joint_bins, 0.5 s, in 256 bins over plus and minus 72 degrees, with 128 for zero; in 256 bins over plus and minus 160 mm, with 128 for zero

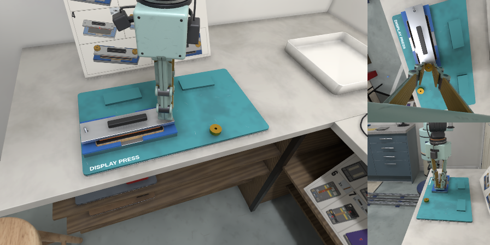R joints -11 68 47 0 65 -148, 1078 194 72, 0 0 -100, 37 93 0, 27. Torso joints 163. Base. Camera 969 -193 461, 25 62 -74, 94 -33 5

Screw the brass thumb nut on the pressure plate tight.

128 128 128 128 128 187 0 128 128 128 128
